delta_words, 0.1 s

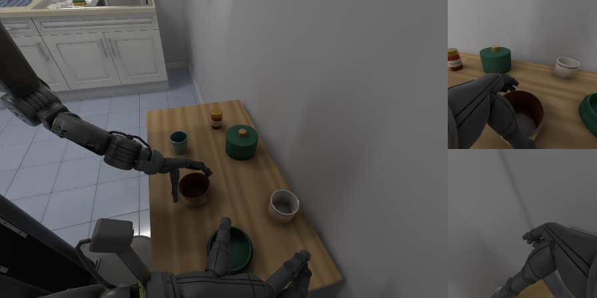R 54 261 96, 47 40 79, 87 -10 -48, 81, tips 13 -10 103, 18 89 104, 3 90 105, -11 90 102, -24 88 86. L -67 492 325, 51 73 -45, -67 0 -74, 81, tips 6 20 98, 18 -101 97, 3 -96 101, -13 -105 94, -29 -98 78. Camera 543, 2 72 69, 100 -3 0

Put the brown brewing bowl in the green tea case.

R right 0 L right 0t495485505i500500500m499507503r499495497l499498498
